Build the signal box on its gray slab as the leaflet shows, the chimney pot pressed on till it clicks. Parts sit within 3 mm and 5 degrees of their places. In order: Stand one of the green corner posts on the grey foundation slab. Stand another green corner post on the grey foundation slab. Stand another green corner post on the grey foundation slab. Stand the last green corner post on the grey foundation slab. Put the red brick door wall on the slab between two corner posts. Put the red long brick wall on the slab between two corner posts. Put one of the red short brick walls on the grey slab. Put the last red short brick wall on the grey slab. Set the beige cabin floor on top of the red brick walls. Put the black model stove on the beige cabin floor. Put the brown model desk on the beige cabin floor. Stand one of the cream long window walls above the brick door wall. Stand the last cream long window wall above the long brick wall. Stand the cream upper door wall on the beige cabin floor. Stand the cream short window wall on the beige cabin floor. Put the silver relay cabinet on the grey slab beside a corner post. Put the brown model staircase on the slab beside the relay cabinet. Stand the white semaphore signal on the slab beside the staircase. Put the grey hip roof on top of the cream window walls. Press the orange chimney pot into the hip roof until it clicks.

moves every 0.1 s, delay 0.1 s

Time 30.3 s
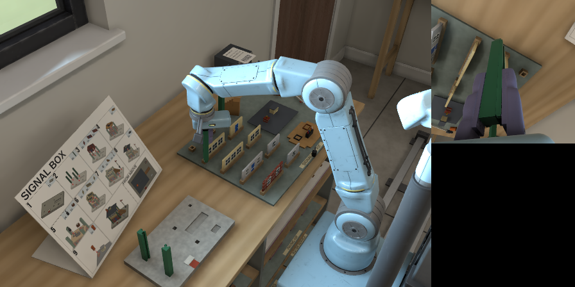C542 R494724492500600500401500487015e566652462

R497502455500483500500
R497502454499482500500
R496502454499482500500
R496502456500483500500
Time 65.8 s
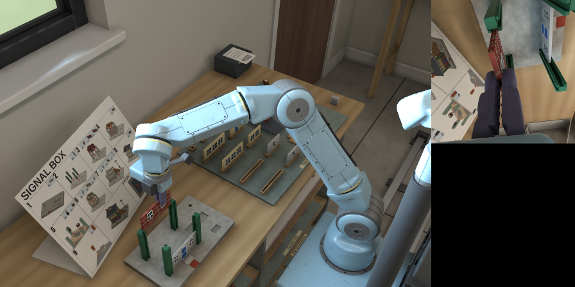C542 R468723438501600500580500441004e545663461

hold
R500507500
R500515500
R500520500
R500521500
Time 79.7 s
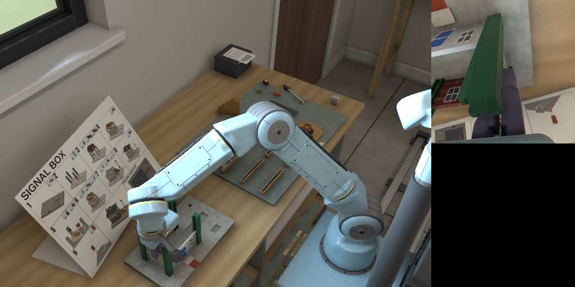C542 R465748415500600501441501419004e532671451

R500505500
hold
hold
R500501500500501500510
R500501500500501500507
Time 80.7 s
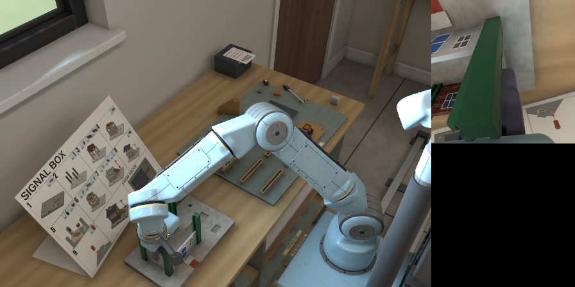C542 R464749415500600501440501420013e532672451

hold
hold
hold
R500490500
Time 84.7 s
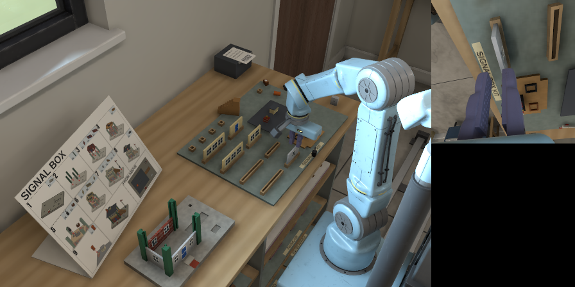C542 R565744513500600499421500562013e595646455

hold
R499507500
R499514500
R499517500
R500515500
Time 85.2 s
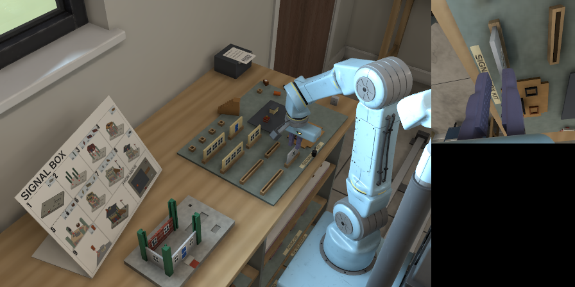C542 R564748513500600499421500562013e593646458

R501509500
R502502498
hold
hold
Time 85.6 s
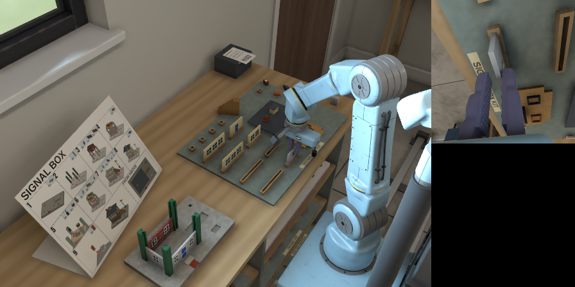C542 R565751512500600499421500562013e593646459

R500500501500500500487
hold
R500500500
hold
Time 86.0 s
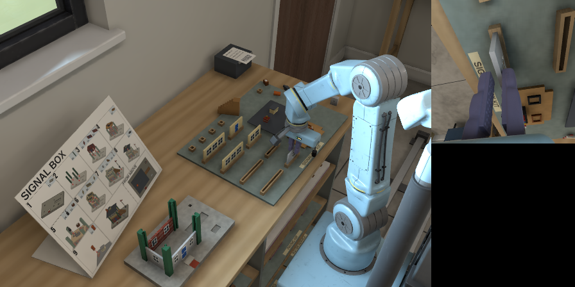C542 R565751512500600499421500562005e593646459

hold
hold
hold
hold
R500491500
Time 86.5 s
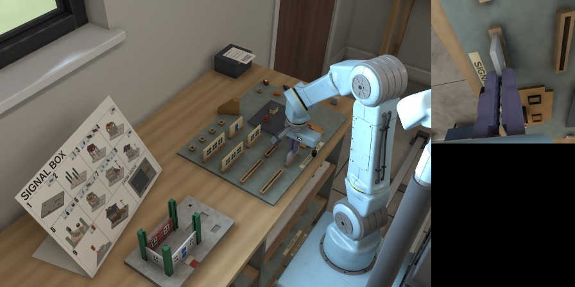C542 R565751512500600499421500562004e593646459

R499481499
R493473493500496500500
R485469487500492500500
R477475479500487500500
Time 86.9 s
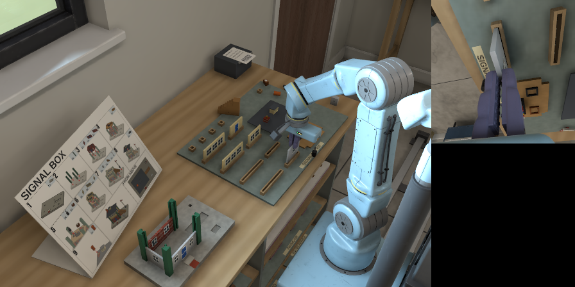C542 R564744511500600499420500560004e595646454

R471484474500484500500
R468489471500482500500
R469490470500482500500
R468490470500482500500
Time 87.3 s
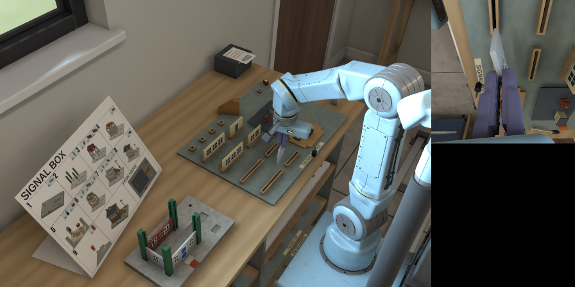C542 R550735499500600500407500537004e598645446

R468491471500482500500
R468491471499482500500
R468490471499482500500
R468490470500482500500
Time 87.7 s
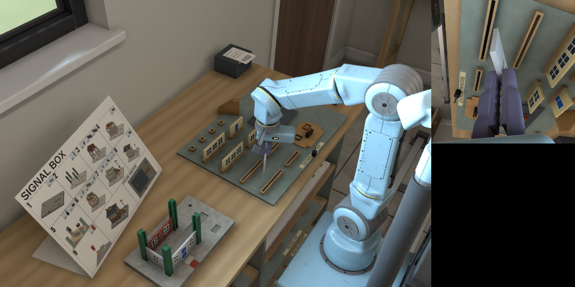C542 R538731488501600500401501514004e597645446

R469491471500483500500
R468490471499482501500
R468490470499482501500
R468490470500482500500
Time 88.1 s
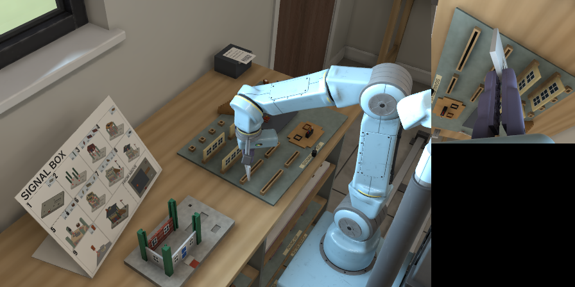C542 R524727476501600500401501487004e593645447

R468490471500482500500
R468491471500482500500
R469491472500483500500
R469490471499483500500
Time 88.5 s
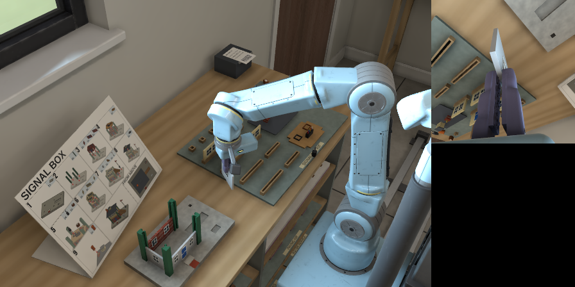C542 R509723463501600500408501460004e585646450

R469490471499483500500
R469490471500482501500
R468491471500482501500e471509508
R470491472500483500500
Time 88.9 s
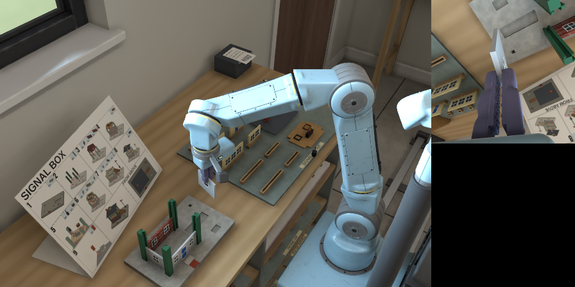C542 R494717449501600500425501434004e571650454

R471493475500484500500
R479501481499488500500
R488508489499493500500
R495507496
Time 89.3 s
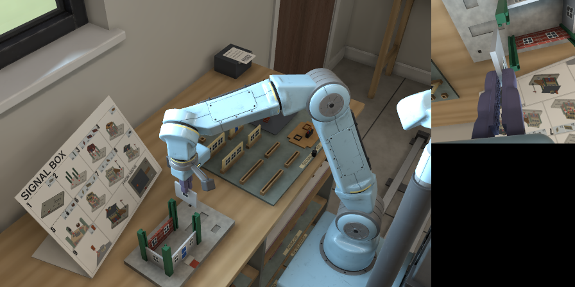C542 R483716440502600500439501421004e562653456

hold
hold
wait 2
R500501500
R500503500
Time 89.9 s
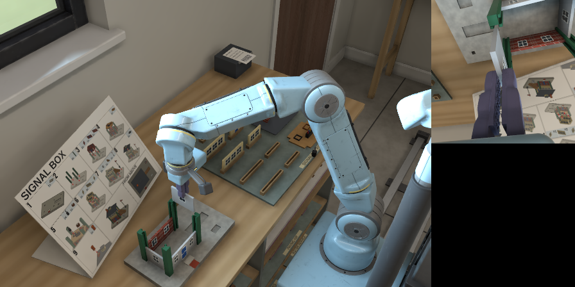C542 R482718439501600500441501420004e560654456

R500504500501500500500
R500504500
R500504500
R500505500
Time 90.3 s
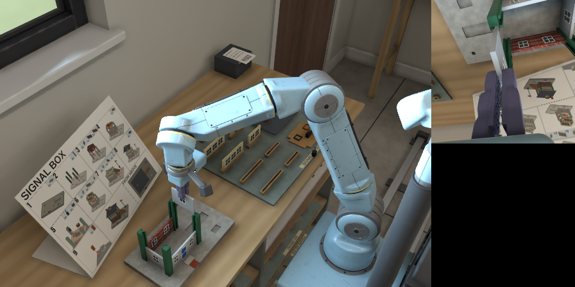C542 R482719439501600501441501420004e560654456

R500505500
R500504500
R500503500
hold
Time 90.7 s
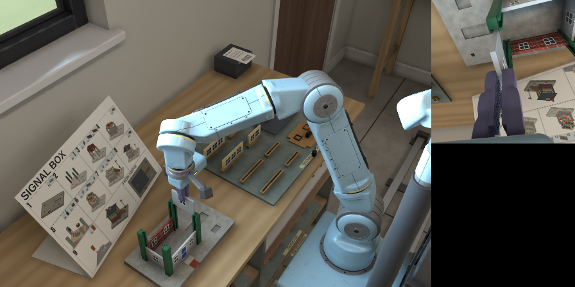C542 R482721439501600501441501420004e559654456

hold
hold
R500507500
R500515500
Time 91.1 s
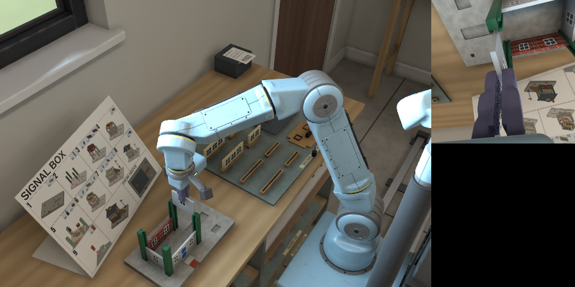C542 R482723439501600501441501420004e559655456

R500520500
R500522500
R500523500
R500522500
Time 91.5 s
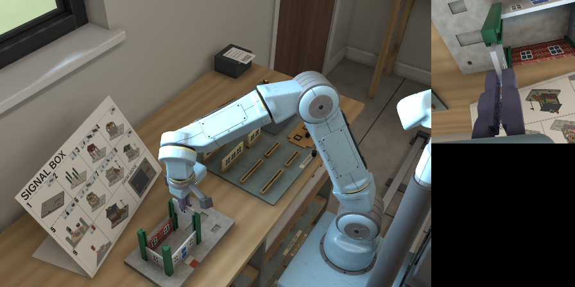C542 R482732439501600501441501420004e556656457

R501522500
R500522500
R500522500
R500522500
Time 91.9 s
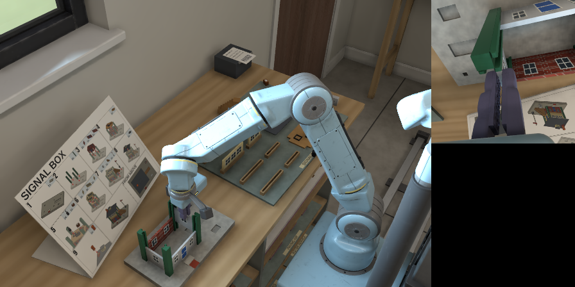C542 R482742439502600501441501420004e553658458

R500518500
R500514500
R501509500
R500507500
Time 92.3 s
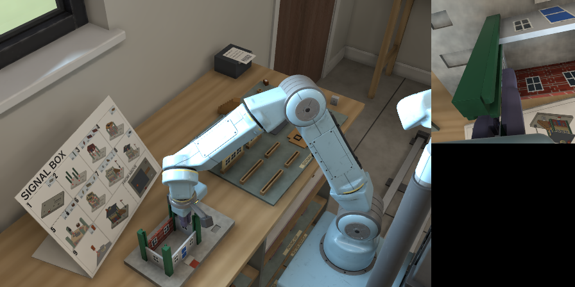C542 R482748439501600501441501420004e551659458

hold
R500501500
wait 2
R500501500500500500510
R500501500500500500507
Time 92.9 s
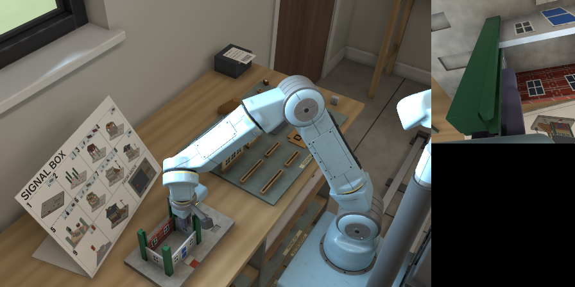C542 R482749439501600501441501420004e550659458

hold
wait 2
R499499499
R499499498
hold
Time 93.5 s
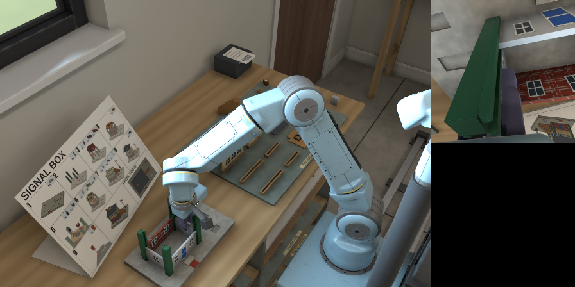C542 R482749439501600501441501420013e550659458

hold
hold
hold
hold
